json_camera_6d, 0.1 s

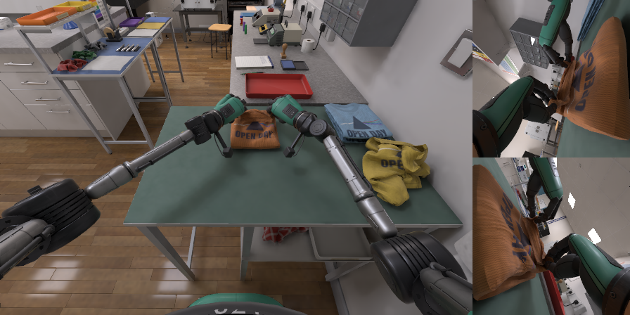R 139 -163 699, -7 -17 98, -73 -67 -17, 0, tips 17 44 123, 23 58 126, 4 55 125, -12 50 122, -28 52 110. L 1 -162 695, 8 -18 98, -77 61 17, 1, tips 16 -45 121, 22 -61 125, 4 -60 124, -12 -56 122, -28 -58 109. Base. Head 0 45. Camera 1376, 0 -67 -74
{"right": {"position": [0.139, -0.163, 0.699], "rotation": [-0.685, 0.724, 0.082, -0.726, -0.667, -0.167], "gripper": 0.000, "thumb": [0.017, 0.044, 0.123], "index": [0.023, 0.058, 0.126], "middle": [0.004, 0.055, 0.125], "ring": [-0.012, 0.050, 0.122], "little": [-0.028, 0.052, 0.110]}, "left": {"position": [0.001, -0.162, 0.695], "rotation": [0.634, 0.769, 0.088, -0.770, 0.614, 0.173], "gripper": 0.001, "thumb": [0.016, -0.045, 0.121], "index": [0.022, -0.061, 0.125], "middle": [0.004, -0.060, 0.124], "ring": [-0.012, -0.056, 0.122], "little": [-0.028, -0.058, 0.109]}, "base": [0.000, 0.000, 0.000], "head": [0.000, 0.786]}

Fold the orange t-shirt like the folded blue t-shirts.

{"right": {"position": [0.138, -0.164, 0.683], "rotation": [-0.681, 0.727, 0.091, -0.729, -0.660, -0.183], "gripper": 0.000, "thumb": [0.017, 0.060, 0.115], "index": [0.020, 0.044, 0.121], "middle": [0.004, 0.050, 0.123], "ring": [-0.012, 0.050, 0.122], "little": [-0.028, 0.052, 0.110]}, "left": {"position": [0.002, -0.163, 0.678], "rotation": [0.629, 0.771, 0.098, -0.773, 0.606, 0.188], "gripper": 0.000, "thumb": [0.017, -0.056, 0.116], "index": [0.021, -0.050, 0.121], "middle": [0.005, -0.055, 0.122], "ring": [-0.012, -0.056, 0.122], "little": [-0.028, -0.058, 0.109]}, "base": [0.000, 0.000, 0.000], "head": [0.000, 0.784]}
